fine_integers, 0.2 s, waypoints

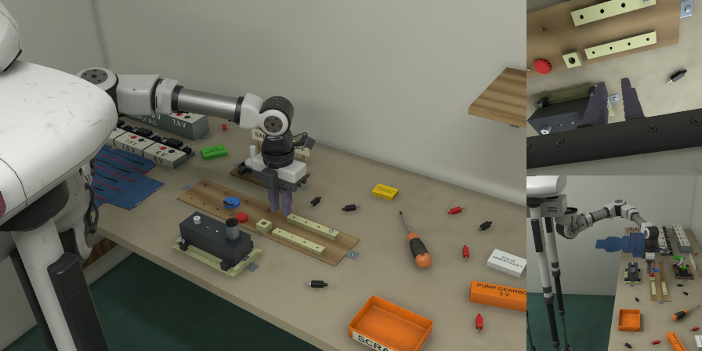R 691 -155 114, -2 -1 -100, -14 -99 1, 21. Camera -229 -677 892, 72 44 -55, 49 -87 -6
69142,-15466,11437,31270,-2126,-273,2068

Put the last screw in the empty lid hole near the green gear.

73155,-19455,8737,31227,-2186,-190,2068
